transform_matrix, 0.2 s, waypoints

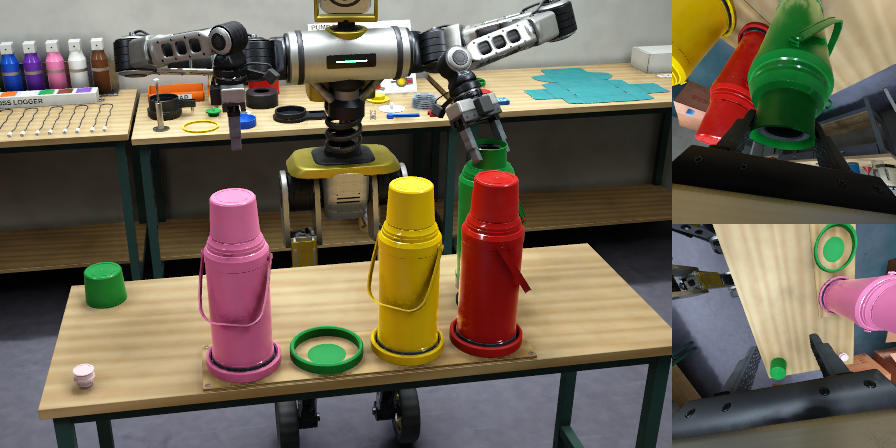R 360 -289 410, 0 0 -100, 100 1 0, 68. L 425 245 365, 50 27 -82, -47 88 1, 73. Base. Camera 2063 -329 973, -90 13 -41, 15 99 -1
right matrix: -0.006 1.000 -0.001 0.360 1.000 0.006 0.003 -0.289 0.003 0.000 -1.000 0.410; gripper: 0.068
left matrix: -0.725 -0.472 0.501 0.425 -0.385 0.881 0.274 0.245 -0.571 0.006 -0.821 0.365; gripper: 0.073
base: 0.000 0.000 0.000

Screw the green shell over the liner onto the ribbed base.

right matrix: -0.006 1.000 -0.001 0.360 1.000 0.006 0.003 -0.288 0.003 -0.001 -1.000 0.410
left matrix: -0.726 -0.464 0.507 0.425 -0.380 0.886 0.267 0.245 -0.573 0.001 -0.820 0.338; gripper: 0.063
